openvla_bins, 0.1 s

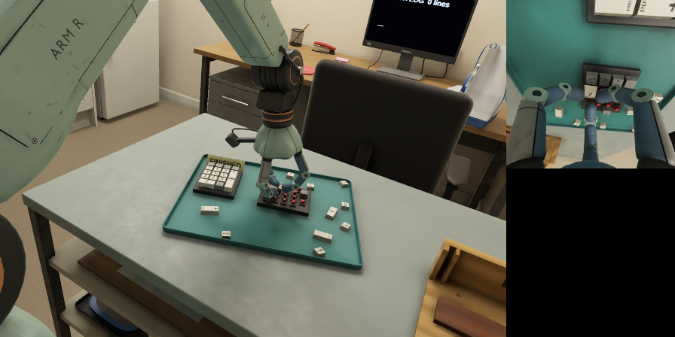R 52 47 781, 4 90 44, 58 -38 72, 16, tips 0 -18 133, 13 9 132, -13 7 132. Base. Camera 468, 12 -86 -50

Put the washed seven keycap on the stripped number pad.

129 128 129 133 123 122 23 128 128 128 128 128 128 128 128 128 128 128 128
